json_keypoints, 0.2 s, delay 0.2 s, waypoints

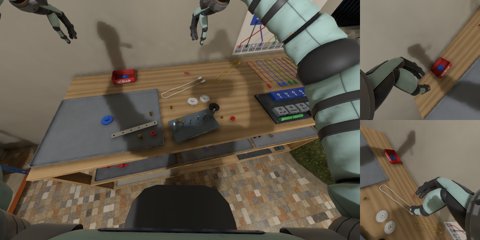R 646 -58 348, 0 0 -100, 87 48 0, 30, tips 12 18 105, 20 61 105, 5 60 105. L 651 429 347, 0 0 -100, -100 -6 0, 25, tips 13 -20 105, 20 -58 106, 5 -58 105. Base. Head 1 48. Camera 141 3 549, 56 1 -83, 1 -100 0
{"right": {"points": [645.9, -58.5, 467.6, 623.7, -70.6, 347.6, 667.8, -46.2, 347.5], "thumb": [12.2, 17.6, 104.7], "index": [19.9, 60.8, 105.5], "middle": [5.0, 60.4, 105.4]}, "left": {"points": [651.2, 428.9, 467.2, 628.7, 427.3, 347.2, 673.7, 430.0, 347.2], "thumb": [12.7, -20.4, 104.6], "index": [19.9, -57.9, 105.8], "middle": [4.9, -58.3, 105.3]}, "base": [0.0, 0.0, 0.000], "head": [0.013, 0.837]}

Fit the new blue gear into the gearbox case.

{"right": {"points": [645.7, -58.8, 468.2, 623.6, -71.2, 348.1, 668.6, -46.6, 348.2], "thumb": [12.4, 16.4, 103.8], "index": [19.9, 61.6, 105.2], "middle": [4.9, 60.8, 104.7]}, "left": {"points": [651.4, 428.0, 468.0, 629.0, 426.5, 347.9, 674.4, 429.6, 348.0], "thumb": [11.9, -19.9, 104.6], "index": [20.9, -58.4, 105.8], "middle": [4.9, -58.9, 105.3]}, "base": [-0.7, -55.5, 0.091], "head": [0.017, 0.839]}
